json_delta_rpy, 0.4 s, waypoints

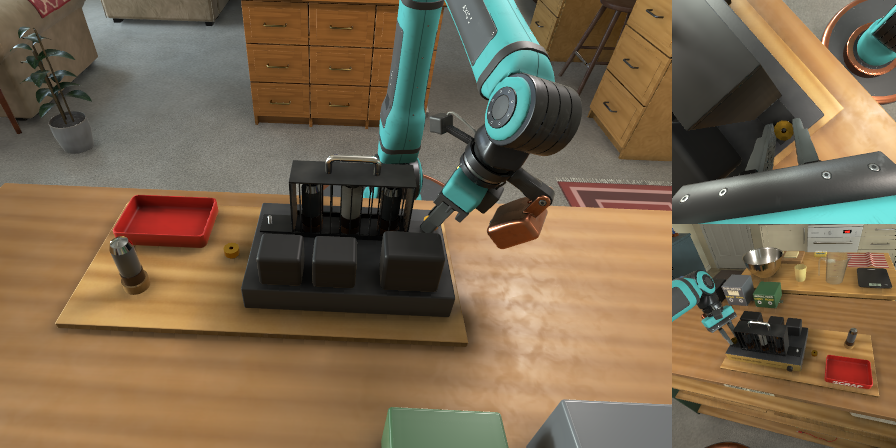R 574 86 83, -12 -37 -92, -95 32 0, 24. Base. Camera 1117 36 547, -72 -14 -68, -21 98 2

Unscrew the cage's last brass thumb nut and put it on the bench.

{"arm": {"position": {"x": -4.1, "y": 0.2, "z": 0.1}, "rotation": {"roll": -0.3, "pitch": 0.1, "yaw": 61.1}, "grip": 0.00}, "base": {"forward": 0.1, "left": 0.0, "turn_left": 0.0}}
